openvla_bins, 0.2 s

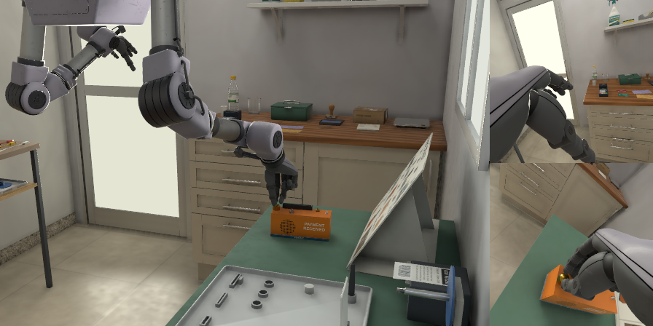R 86 101 1363, 1 97 25, 45 -23 87, 9, tips 15 35 124, 21 59 126, 5 59 125, -11 40 66, -27 38 59. L -401 -368 1763, 46 63 63, 18 62 -76, 96, tips 15 13 123, 26 -106 124, 5 -107 125, -16 -106 122, -40 -102 103. Base. Camera 550, -1 -97 -26

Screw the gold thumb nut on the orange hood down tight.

128 128 127 128 51 107 23 128 128 128 128 128 128 128 128 128 128 128 128 128 128 128 128 128 128 128 128 128 255 128 128 128 128 128 128 128 128 128 128 128 128 128 128 128 128 128 128
